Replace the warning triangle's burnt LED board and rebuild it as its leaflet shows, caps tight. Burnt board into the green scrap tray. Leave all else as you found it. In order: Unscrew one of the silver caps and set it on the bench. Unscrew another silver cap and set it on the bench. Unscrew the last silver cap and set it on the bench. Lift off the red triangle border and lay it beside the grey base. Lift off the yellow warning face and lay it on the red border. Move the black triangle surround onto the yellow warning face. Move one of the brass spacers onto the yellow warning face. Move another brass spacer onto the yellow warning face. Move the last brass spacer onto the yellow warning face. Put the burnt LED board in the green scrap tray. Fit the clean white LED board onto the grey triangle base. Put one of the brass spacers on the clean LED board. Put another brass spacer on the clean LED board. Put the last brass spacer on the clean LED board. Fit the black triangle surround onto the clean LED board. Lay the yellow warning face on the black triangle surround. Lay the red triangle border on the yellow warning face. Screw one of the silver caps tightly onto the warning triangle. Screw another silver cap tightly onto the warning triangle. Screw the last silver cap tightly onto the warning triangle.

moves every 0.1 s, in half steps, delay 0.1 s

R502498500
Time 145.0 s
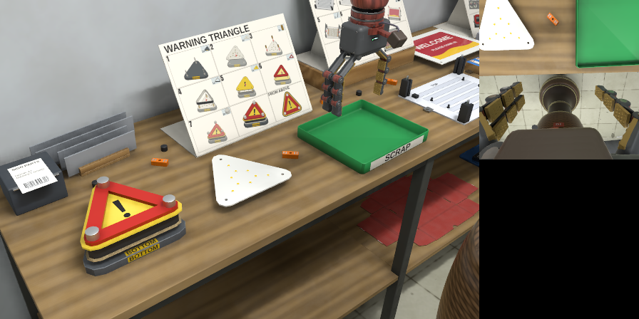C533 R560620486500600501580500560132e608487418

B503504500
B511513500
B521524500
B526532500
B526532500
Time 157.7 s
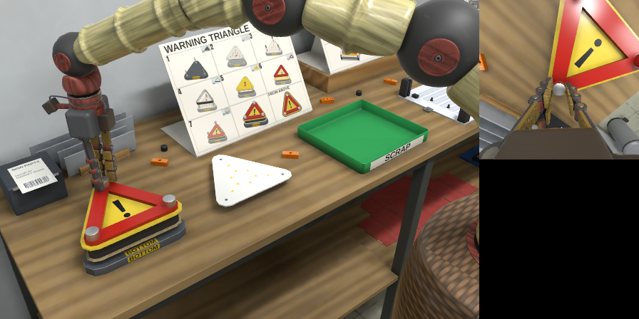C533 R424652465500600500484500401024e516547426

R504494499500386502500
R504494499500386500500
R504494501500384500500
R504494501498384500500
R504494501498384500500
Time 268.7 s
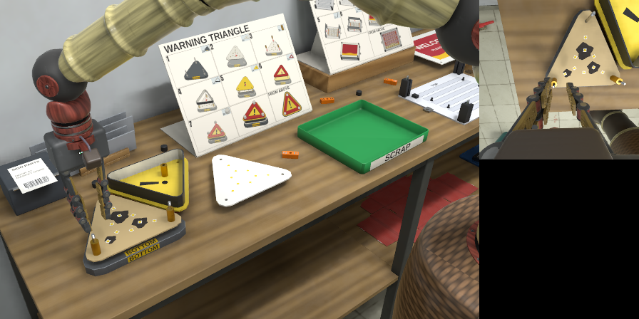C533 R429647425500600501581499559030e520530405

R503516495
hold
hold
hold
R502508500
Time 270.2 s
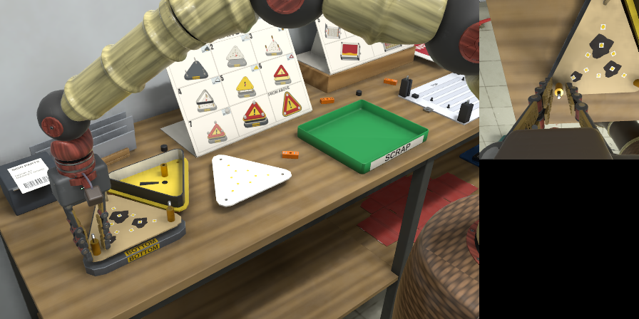C533 R428661424500600500581500558019e517537406

hold
hold
R504486499
R504472499
R502448500
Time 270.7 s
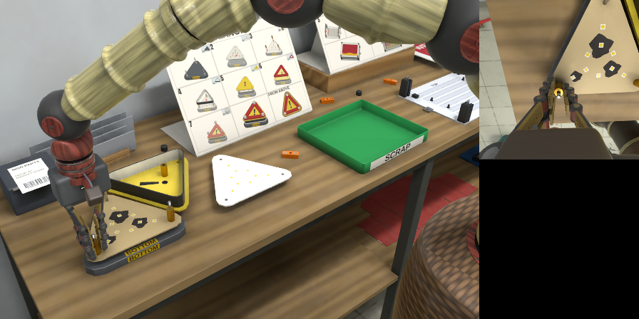C533 R428661424500600500581500558013e517537406

R502434500
R502436500
R504456499
R502476500
hold
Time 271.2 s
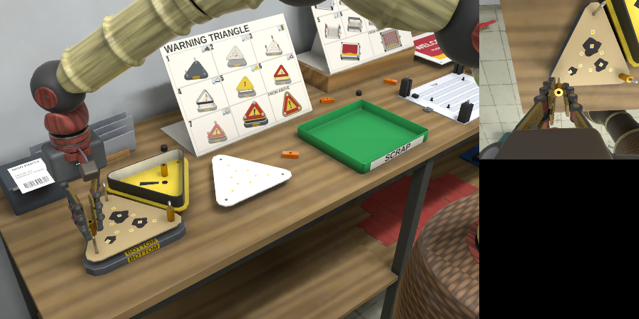C533 R428647424499600500581500558013e521529405

hold
hold
R505484507
R507476519
R514478544
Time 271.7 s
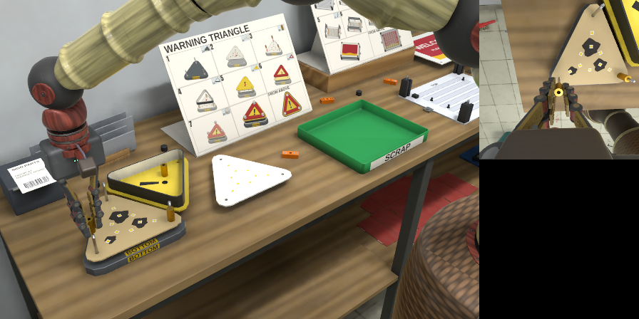C533 R428646425500600500581500558013e522528406

R520490570
R522496594
R522496604
R524496607
R526496607
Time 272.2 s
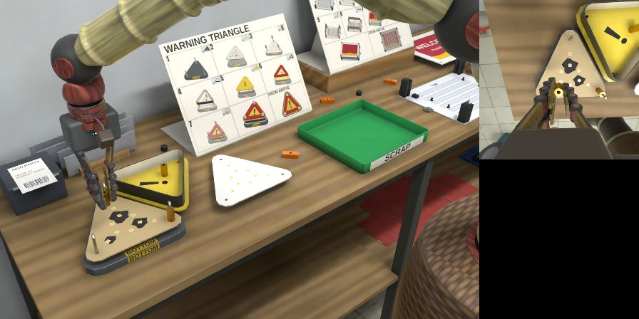C533 R433645446500600499581501558013e524529418

R526494607
R524494607
R526498605
R522504596
R518526570
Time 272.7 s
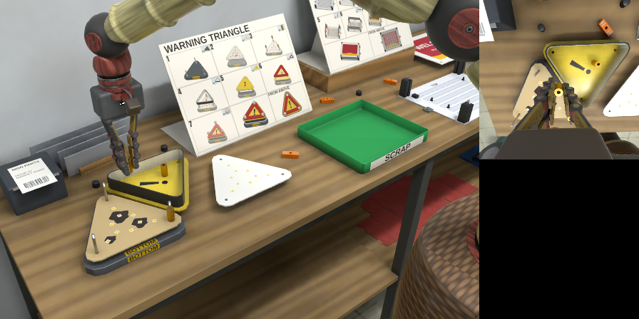C533 R439645474500600500581500558013e526534432

R511548541
R507566515
R505566503
R504550499
R504530499500500502517
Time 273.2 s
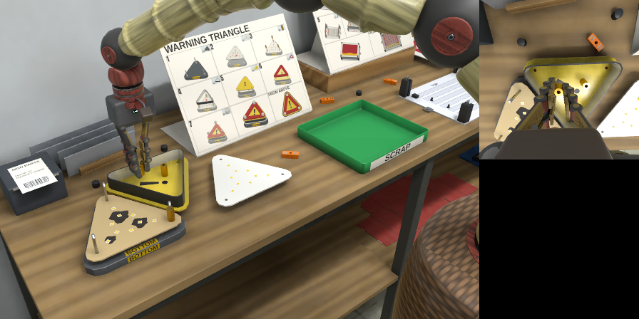C533 R441659482500600500581500558013e524544436

R504510499
hold
R502498500500500500500
hold
hold
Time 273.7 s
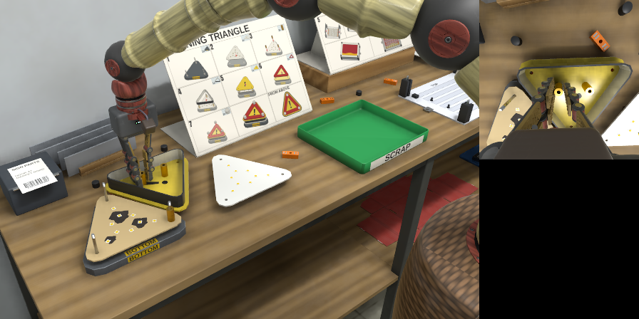C533 R441662482500600500581500558026e523545436

hold
R504494497
hold
hold
hold
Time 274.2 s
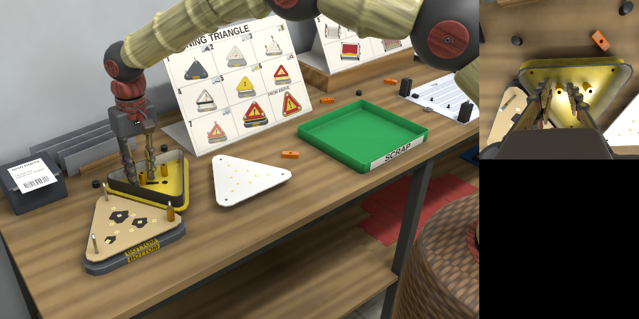C533 R441662482500600500581500558030e523545436

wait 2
R504480499
R504458499
R504430499
R507414493
R518424475
